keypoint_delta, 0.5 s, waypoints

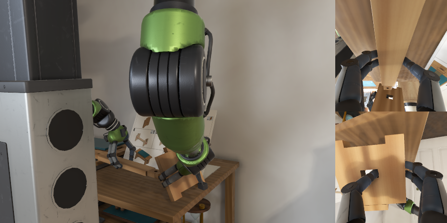R 9 334 875, -48 60 64, -74 11 -66, 50, tips 0 -33 145, 12 34 146, -12 34 146. L -180 354 1092, 22 95 -21, 68 0 73, 43, tips 0 30 144, 12 -31 146, -12 -31 146. Base. Camera 1169, 0 14 99, 100 2 0

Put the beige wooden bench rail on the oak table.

R488541510437432500464419513t500534487i500469491m500469491 L500499500490500489510500511t500468488i500530489m500530490 B500500500
